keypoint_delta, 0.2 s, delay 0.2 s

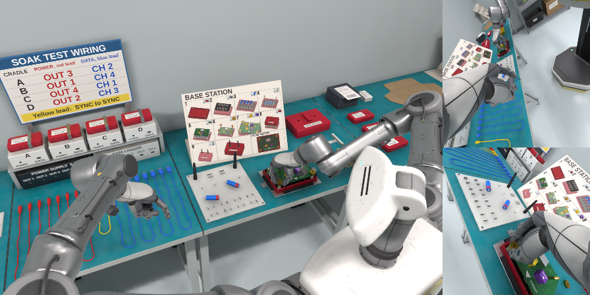R 207 945 920, 2 100 1, -82 1 57, 13, tips 16 35 134, 25 65 136, 6 64 135, -11 45 61. L -224 767 598, -12 99 -8, -80 -14 -59, 0, tips 27 -85 102, 31 -119 131, 6 -44 70, -11 -41 63. Base. Camera 998, -1 65 76, 100 1 0

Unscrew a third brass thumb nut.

R502500502489501516504500478t501512496i499492498m500494497r500500499 L500500500t500500500i500500500m501500499r500501501 B500500500
